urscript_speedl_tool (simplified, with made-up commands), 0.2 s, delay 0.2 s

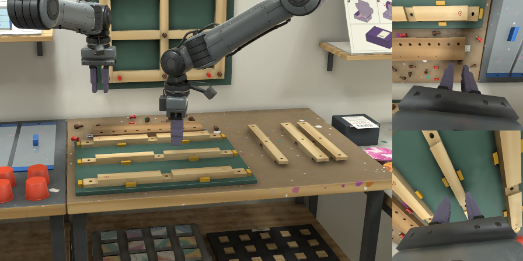R -42 541 1471, 0 100 0, -5 0 -100, 37. L -275 465 1682, 0 100 0, -100 0 0, 22. Base. Camera 608, 1 33 94, 100 -2 0

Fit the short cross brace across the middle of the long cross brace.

right: speedl(in_tool([0.202, -0.155, -0.007, 0.03, 0.00, 1.21]), a=5)
right: rq_move(155)
left: speedl(in_tool([0.000, 0.000, 0.000, 0.00, 0.00, 0.00]), a=5)
left: rq_move(196)
set_base([0.000, 0.000, 0.00])
